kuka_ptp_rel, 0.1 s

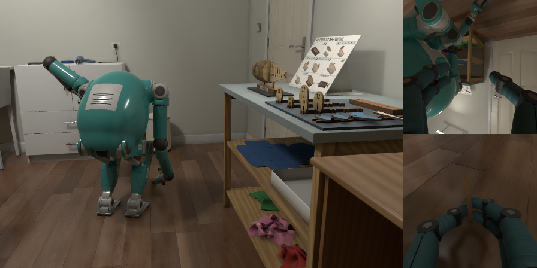R joints 35 2 15 45 109 -45 -57, 382 -108 54, 63 61 -48, 71 -71 4, 0, tips 0 -9 145, 12 8 146, -12 9 146. L joints 64 131 -54 111 1 80 -39, 386 319 639, -21 -86 -46, 97 -24 0, 59, tips 0 39 145, 12 -38 147, -12 -38 147. Torso joints 83. Base. Camera -1936 -826 1017, 96 15 -24, 16 -99 -1

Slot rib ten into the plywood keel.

R: PTP_REL {A1 -1.06, A2 -0.08, A3 -0.76, A4 2.31, A5 -0.72, A6 0.61, A7 1.65}
R: GRIP(0.0)
L: GRIP(59.9)
